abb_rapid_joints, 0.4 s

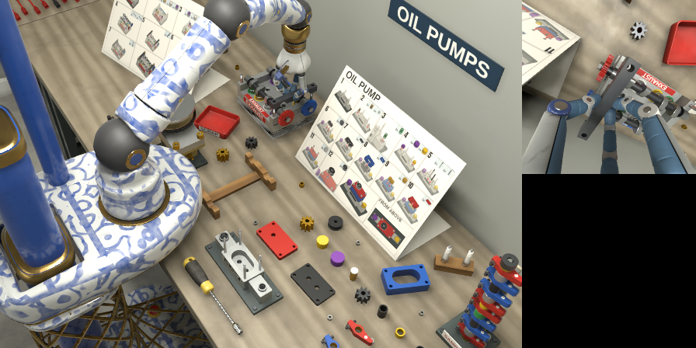R joints -7 53 15 72 -14 58 -65, 610 154 137, -2 -1 -100, 1 100 -1, 14, tips 0 -21 146, 9 8 147, -9 7 146. Torso joints 583. Base. Camera -187 -869 1236, 38 55 -74, 83 -56 1
MoveAbsJ [-7.2,53.2,14.9,71.8,-14.4,58.2,-65.2], vmax, fine, tool0;
g_MoveTo 14.1;
Set_thumb [0.0,-21.4,146.5];
Set_index [9.4,8.2,146.6];
Set_middle [-8.9,7.1,146.1];
Set_torso [582.6];
Set_base [0.0,0.0,0.0];

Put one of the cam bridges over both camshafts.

MoveAbsJ [-7.6,55.5,14.7,71.2,-14.9,56.6,-65.3], vmax, fine, tool0;
g_MoveTo 0.5;
Set_thumb [0.0,-8.8,140.7];
Set_index [7.1,4.1,144.5];
Set_middle [-2.1,-3.8,140.8];
Set_base [0.0,-0.1,0.0];
